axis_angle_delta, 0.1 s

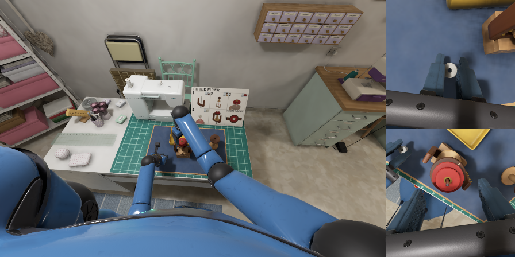R 519 124 248, 1 1 -100, 78 -63 0, 80. L 463 249 68, 53 -11 -84, -19 -98 1, 21. Base. Camera 102 11 977, 56 7 -83, 13 -99 0

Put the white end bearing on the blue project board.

right position: 0.2 0.6 0.0; rotation: -0.55 0.75 0.37 1.1
left position: 0.0 0.0 -3.0; rotation: 0.27 -0.06 0.96 1.1; gripper: 0.0
base: 0.0 0.0 0.0
